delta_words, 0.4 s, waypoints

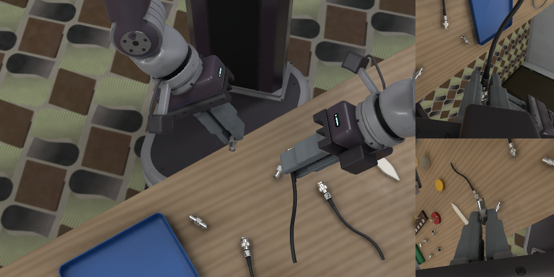R -11 885 467, 50 84 -24, -86 51 -1, 10. L 75 852 396, -72 69 -8, -69 -72 -4, 13. Camera 1079, -4 89 46, 100 5 0

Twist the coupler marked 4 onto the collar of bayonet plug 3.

R right 20 up 25 near 4 tipaway 8 ccw 7 tipright 12 close 10 L left 29 near 2 tipaway 0 close 13
